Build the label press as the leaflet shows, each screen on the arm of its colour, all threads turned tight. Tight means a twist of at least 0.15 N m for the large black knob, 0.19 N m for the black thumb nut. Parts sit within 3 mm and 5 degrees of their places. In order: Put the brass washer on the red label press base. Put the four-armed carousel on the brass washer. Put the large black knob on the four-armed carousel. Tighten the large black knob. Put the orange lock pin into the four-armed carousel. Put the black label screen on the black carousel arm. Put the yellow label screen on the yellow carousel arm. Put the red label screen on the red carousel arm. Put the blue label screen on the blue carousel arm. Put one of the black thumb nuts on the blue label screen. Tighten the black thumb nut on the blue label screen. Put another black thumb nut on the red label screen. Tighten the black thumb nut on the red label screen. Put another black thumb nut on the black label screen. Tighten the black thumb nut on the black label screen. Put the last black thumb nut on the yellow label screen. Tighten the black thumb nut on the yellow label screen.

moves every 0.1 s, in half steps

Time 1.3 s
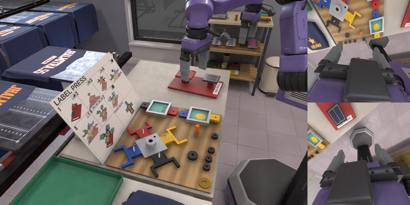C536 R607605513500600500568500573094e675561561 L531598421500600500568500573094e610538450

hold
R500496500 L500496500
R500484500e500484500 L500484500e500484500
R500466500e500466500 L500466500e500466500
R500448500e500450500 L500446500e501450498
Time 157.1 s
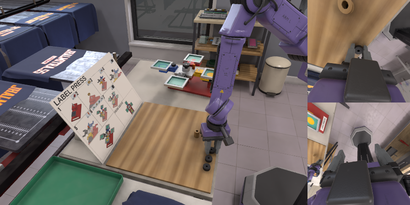C536 R653580515500600500593500536094e736536529 L550671399500600500600500506025e566536419

L499448520500492500500
L499434544500484500500
L499434584501472498500
L499442618501462498500
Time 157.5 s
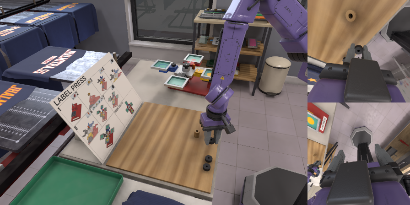C536 R653580515500600500593500536094e736536529 L549662405499600500599501514025e572529429

L498450641501452498500e560474642
L497454651500444500500e575484646
L499454652501440498500e587492641
L500454653503436500500e596500627
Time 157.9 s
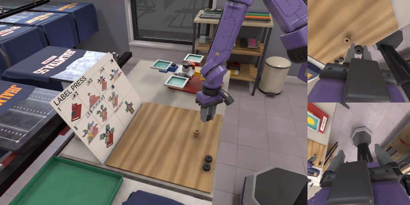C536 R653580515500600500593500536094e736536529 L549653429500600499590501544025e584525454

L499456652503434500500
L499458652503432500500
L497462653503430500500
L497464653503428500500e589524568
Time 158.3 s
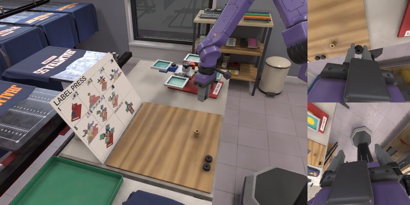C536 R654580515500600500593500536094e736536529 L549646455500600499566501575025e601527472

L496466655503426500500e578530559
L495470656501426498500e566534552
L495474656503426500500e547530538
L496476658503428500500e524522524
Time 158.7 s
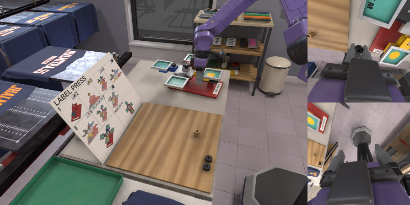C536 R654580515500600500593500536094e736536529 L548641481500600499528501596025e613533482

L495480659503430500500e504516514
L494482661503432500500
L492486659502434501500
L494488661502436501500
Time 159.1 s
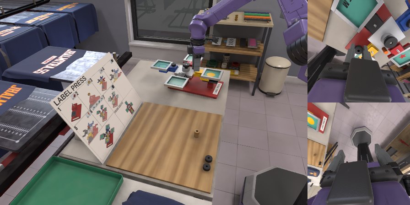C536 R653580515500600500593500536094e736536529 L547638508501600499487501599025e614538486

L495490662502440501500
L496490658503444500500
L495498644504452501500e467570529
L494508624504462501500
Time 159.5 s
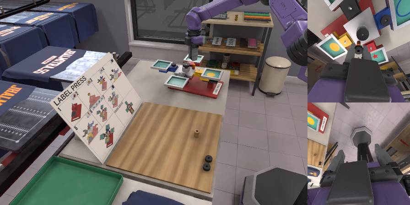C536 R654580515500600500593500536094e736536529 L547637534501600499455501589025e610548491

L495524585503474503500
L495532549502486501500
L496530517
L496520505
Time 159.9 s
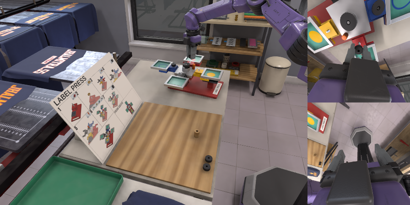C536 R653580516500600500593500536094e736536529 L546642546500600499445501584025e605558494

hold
L497504500
hold
hold
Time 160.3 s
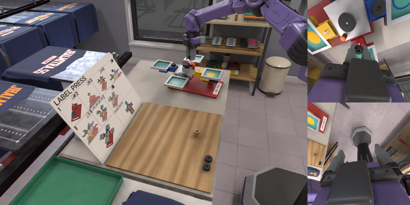C536 R654580515500600500593500536094e736536529 L546643546500600500445500584025e605558494

hold
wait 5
L501502498
L501504498500484500500
L501508498500458500500
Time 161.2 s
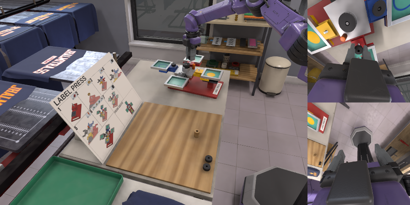C536 R653580515500600500593500536094e736536529 L546643546500600500444500583025e605558494

L500512500500434500500
L500514500500422500500
L500514500500418500500e506514505
L500514500500418500500e508516507
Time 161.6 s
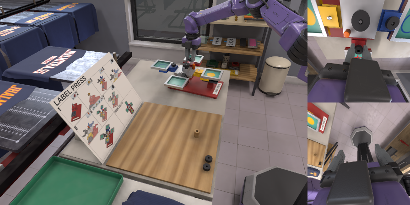C536 R653580515500600500593500536094e736536529 L546646546500600500412500547025e605560494

L500514500500430500500
L500512500500454500500
L500512500500478500500
L500506500
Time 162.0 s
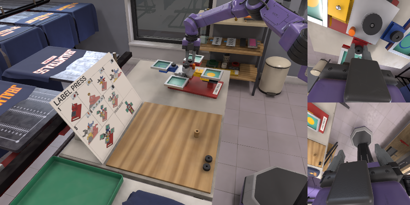C536 R654580515500600500593500536094e736536529 L546648546500600500403500522025e606562495

hold
hold
L500502500500526500500
L500502500500556500500
L500502500500596500500
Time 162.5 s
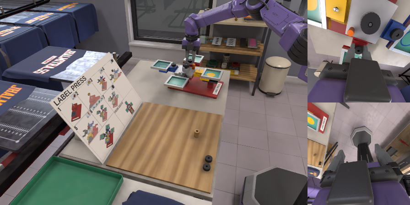C536 R654580515500600500593500536094e736536529 L546648546500600500406500533025e605562495

L500504500500624500500e494496498
L500504500500640500500
L500504500500644500500
L500502500501646498500e491492495
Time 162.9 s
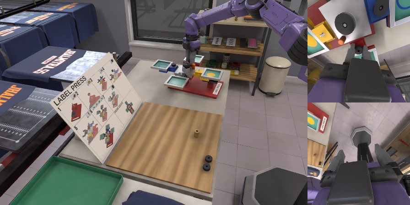C536 R654580515500600500593500536094e736536529 L546648546499600500455500589025e604561495

L500502500501646498500
L500502500501648498500
L500504500500646500500
L500504500500646500500e490494494
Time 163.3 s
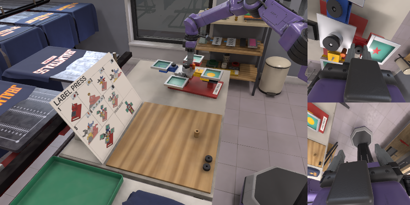C536 R654580515500600500593500536094e736536529 L546648546500600500529500596025e602559493

L500504500500646500500
L498504499500648500500
L497504500500648500500
L497502500501646498500e484492491
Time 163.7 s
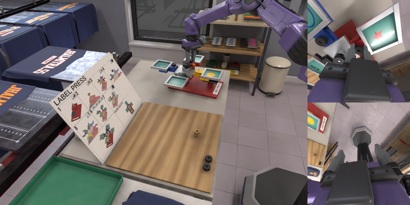C536 R654580515500600500593500536094e736536529 L546648546500600500595500530025e600558492

L497502500500646500500
L497502500500646500500
L497504500500646500500
L497502500500646500500
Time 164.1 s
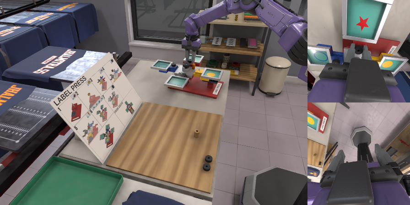C536 R654580515500600500593500536094e736536529 L546648546500600500585500447025e597556490

L497502500500646500500e481494489
L497502500500646500500
L497502500500642500500
L497502500500624500500
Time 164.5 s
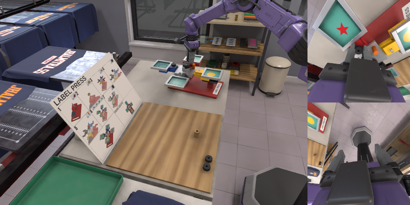C536 R654580515500600500593500536094e736536529 L546648546500600500515500401025e593555488

L497502500500594500500
L497502500500534500500e498500499
L498502499500474500510
L498504499500414500509
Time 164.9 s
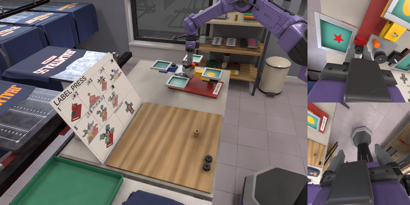C536 R654580515500600500593500536094e736536529 L546648546500600500483500402026e592555487

L500504500500378500500
L500500500500358500500
L502498501500354500500e527508515
L500496500500352500500
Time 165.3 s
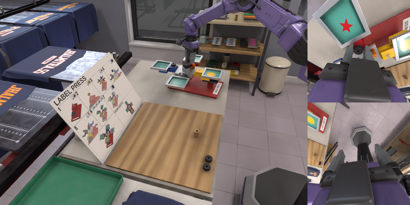C536 R653580515500600500593500536094e736536529 L545648546500600500556500417034e595556489

L500498500500352500500
L500498500500352500500
L500498500498352499500
L500498500498352499500e519514511
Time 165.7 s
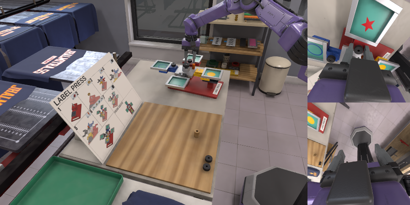C536 R653580515500600500593500536094e736536529 L545648546500600500599500490034e598557491

L500498500500352500500
L503498500500352500500
L502498501500352500500
L500498500500352500500
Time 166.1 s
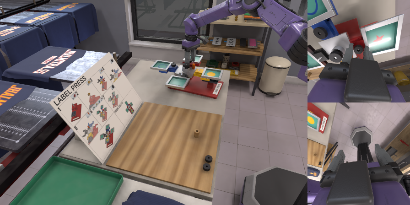C536 R654580515500600500593500536094e736536529 L546648546500600500571500570034e601559493

L500500500500352500500e511512509
L500500500500352500500
L500500500500352500500
L500498500500352500500e510510506
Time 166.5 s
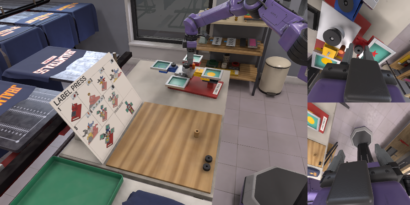C536 R653580515500600500593500536094e736536529 L545648546500600500491500600034e603560494

L500500500500352500500
L500500500500352500500
L500500500500354500500
L500500500500372500500e507508504
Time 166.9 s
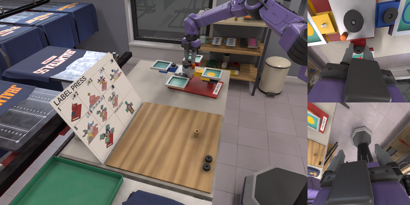C536 R653580515500600500593500536094e736536529 L546648546500600500418500557034e604562495

L501500498500398500500
L501500498500438500500
hold
hold
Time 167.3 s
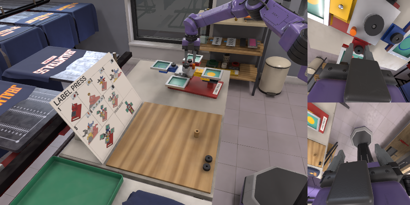C536 R654580515500600500593500536094e736536529 L546648546500600500401500515034e605562495

hold
hold
L500500500500526500466
L500500500500558500500
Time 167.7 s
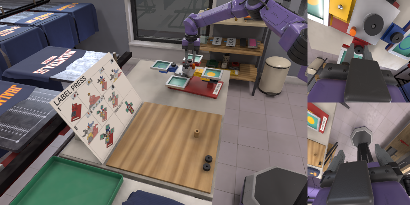C536 R653580515500600500593500536094e736536529 L546648546500600500402500520025e605562495

L500500500500598500500e496498499
L500500500500624500500
L500500500500640500500
L500500500500646500500e494492495
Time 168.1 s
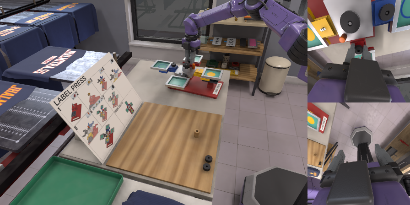C536 R653580515500600500593500536094e736536529 L546648546500600500431500573025e604561495

L500500500500648500500
L500500500500648500500
L500500500500648500500e491492495
L500500500501650498500
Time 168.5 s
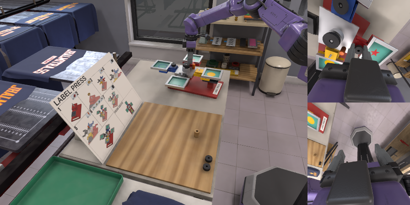C536 R653580515500600500593500536094e736536529 L546648546500600500523500597025e603560494

L500500500500650500500
L500500500500648500500e490492494
L500500500500648500500
L500500500500648500500
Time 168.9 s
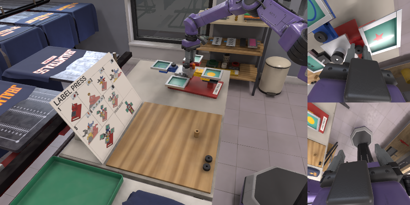C536 R654580515500600500593500536094e736536529 L546648546500600500590500544025e601559493

L500500500500648500500
L498500499500648500500e485492493
L498500499500648500500
L498500499500650500500
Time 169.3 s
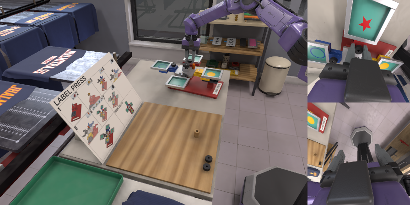C536 R654580515500600500593500536094e736536529 L546648546500600500591500459025e598557491

L498500499500648500500
L498500499500648500500
L498500499500648500500e484494488
L498500499500646500500
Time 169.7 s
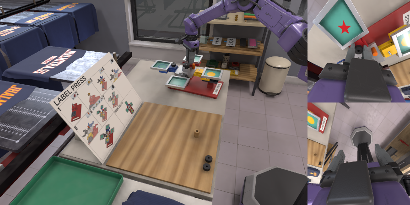C536 R654580515500600500593500536094e736536529 L546648546500600500526500403025e594555489

L500500500500626500500
L500500500500596500500
L500498500500536500500
L500498500500474500510
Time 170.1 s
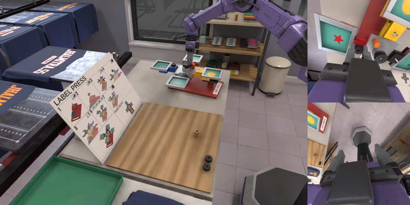C536 R653580515500600500593500536094e736536529 L546648546500600500478500402025e592555487

L500500500500414500509
L501500498500378500500e522506514
L501500498500358500500
L500500500500354500500
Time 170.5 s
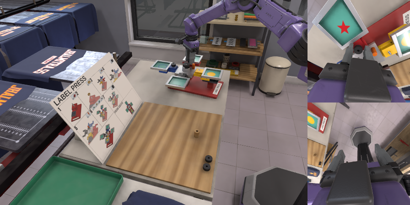C536 R653580515500600500593500536094e736536529 L546648546500600500546500411034e595555489

L500498500500352500500
L500500500498352499500
L500500500498352499500e519512511
L500500500500352500500
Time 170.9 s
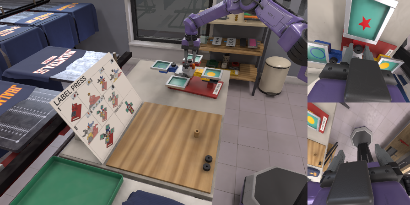C536 R653580515500600500593500536094e736536529 L545648546500600500598500479034e598557491

L500500500500352500500
L503500500500352500500
L501500498500352500500e516512512
L500500500500352500500
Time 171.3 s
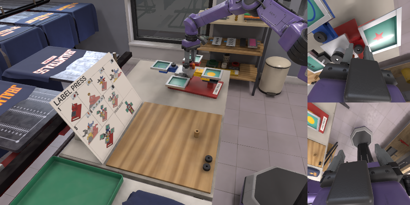C536 R653580515500600500593500536094e736536529 L546648546500600500579500562034e601558493

L500500500500352500500
L500500500500352500500
L500500500500352500500e509512508
L500500500500352500500
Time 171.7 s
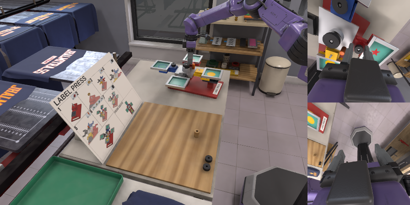C536 R654580515500600500593500536094e736536529 L546648546500600500502500600034e603560494

L500500500500350500500
L500498500500352500500e510510506
L500500500500352500500
L500500500500356500500
